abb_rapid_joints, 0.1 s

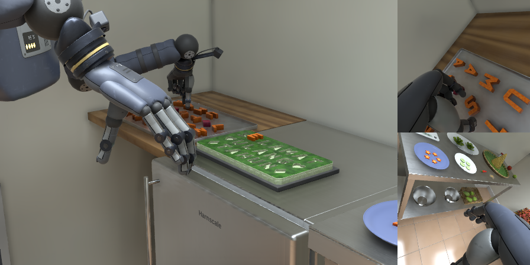R joints -6 104 2 122 75 -49 43, 472 -386 252, 0 0 -100, 100 0 0, 96, tips 15 -12 123, 21 106 124, 4 106 125, -13 107 122, -28 104 102. L joints -14 40 34 100 5 -106 85, 278 657 57, 0 -1 -100, 42 -91 1, 25, tips 15 -19 124, 15 -75 125, 6 -43 74, -10 -40 66, -21 -39 59. Torso joints 773. Base. Camera 696 -1068 510, -20 93 -30, 98 21 -2
T_ROB_R: MoveAbsJ [-5.9,103.7,2.0,121.7,75.1,-49.5,42.9], vmax, fine, tool0;
T_ROB_R: g_MoveTo 96.0;
T_ROB_R: Set_thumb [14.9,-12.0,123.1];
T_ROB_R: Set_index [21.1,105.7,124.2];
T_ROB_R: Set_middle [3.9,106.3,125.3];
T_ROB_R: Set_ring [-12.5,106.7,121.6];
T_ROB_R: Set_little [-28.2,104.4,102.2];
T_ROB_L: MoveAbsJ [-13.9,40.1,34.1,99.9,4.7,-106.4,84.6], vmax, fine, tool0;
T_ROB_L: g_MoveTo 25.0;
T_ROB_L: Set_thumb [15.3,-19.0,124.2];
T_ROB_L: Set_index [15.2,-74.9,125.4];
T_ROB_L: Set_middle [6.3,-43.1,74.3];
T_ROB_L: Set_ring [-10.1,-40.1,66.1];
T_ROB_L: Set_little [-21.1,-39.1,59.5];
Set_torso [773.1];
Set_base [0.0,0.0,0.0];

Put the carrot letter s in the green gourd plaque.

T_ROB_R: MoveAbsJ [-5.8,103.7,1.9,121.6,75.0,-49.5,42.8], vmax, fine, tool0;
T_ROB_L: MoveAbsJ [-14.1,39.4,35.0,97.8,3.6,-105.0,86.0], vmax, fine, tool0;
T_ROB_L: g_MoveTo 24.9;
T_ROB_L: Set_thumb [14.9,-19.2,124.2];
T_ROB_L: Set_index [15.2,-74.8,125.3];
T_ROB_L: Set_middle [6.3,-43.2,74.5];
T_ROB_L: Set_ring [-10.2,-40.1,66.0];
T_ROB_L: Set_little [-20.8,-39.4,59.2];
Set_base [-0.2,0.0,0.0];
